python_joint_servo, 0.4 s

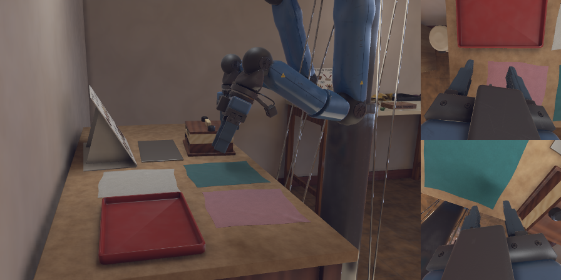R joints -4 -29 138 0 -109 -26, 248 -204 156, 0 0 -100, 50 -87 0, 46. L joints 5 -11 131 0 -94 -20, 438 249 209, 44 4 -90, -22 -96 -15, 64. Torso joints 801. Base. Camera 745 1163 460, -29 -93 -24, -96 29 1
right.servo_j([-0.071, -0.508, 2.414, 0.001, -1.904, -0.450])
right.gripper.move(0.046)
left.servo_j([0.094, -0.186, 2.283, 0.001, -1.645, -0.354])
left.gripper.move(0.064)
torso.move(0.801)
base.move(0.000, 0.000, 0.000)

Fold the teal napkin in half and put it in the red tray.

right.servo_j([-0.051, -0.491, 2.378, 0.002, -1.886, -0.587])
right.gripper.move(0.049)
left.servo_j([0.016, -0.217, 2.283, -0.007, -1.646, -0.408])
left.gripper.move(0.060)
